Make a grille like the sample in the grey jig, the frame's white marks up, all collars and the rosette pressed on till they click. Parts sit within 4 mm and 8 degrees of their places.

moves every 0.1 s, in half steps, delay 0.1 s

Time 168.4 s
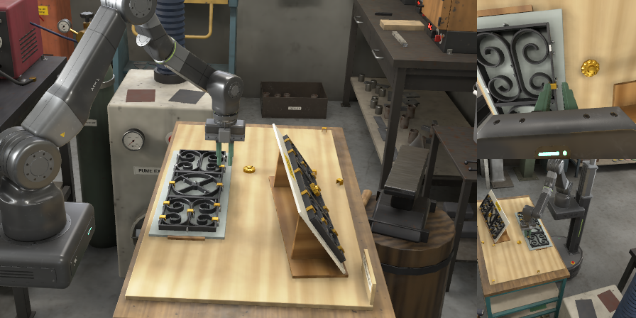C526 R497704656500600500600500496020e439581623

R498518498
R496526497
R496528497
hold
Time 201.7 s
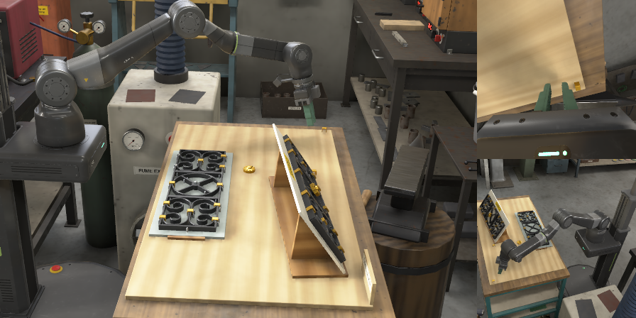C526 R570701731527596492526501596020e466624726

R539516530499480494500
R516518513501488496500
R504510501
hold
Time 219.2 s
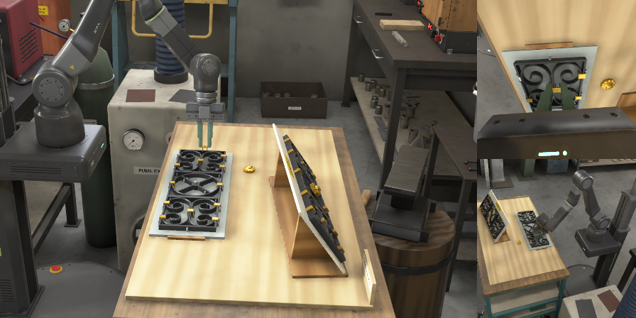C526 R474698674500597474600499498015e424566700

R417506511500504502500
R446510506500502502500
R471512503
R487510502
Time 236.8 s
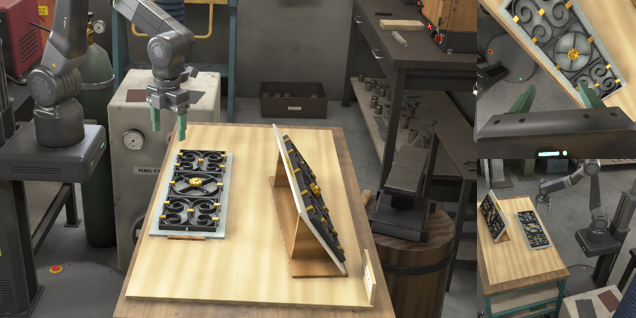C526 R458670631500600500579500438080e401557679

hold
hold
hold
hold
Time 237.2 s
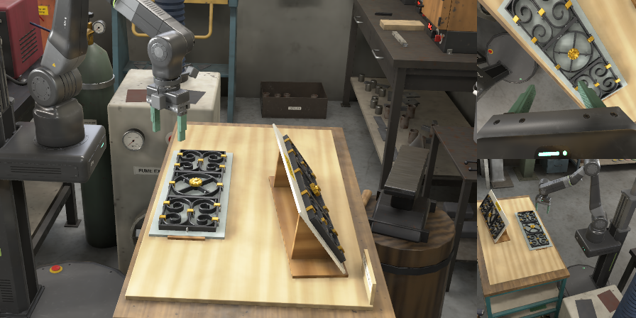C526 R458670631500600500579500438080e401557679

hold
hold
hold
hold
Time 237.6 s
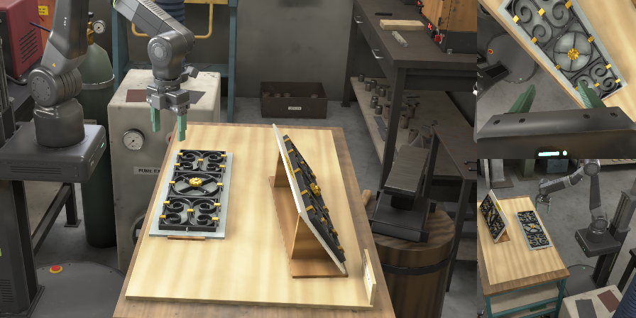C526 R458670631500600500579500438080e401557679

done
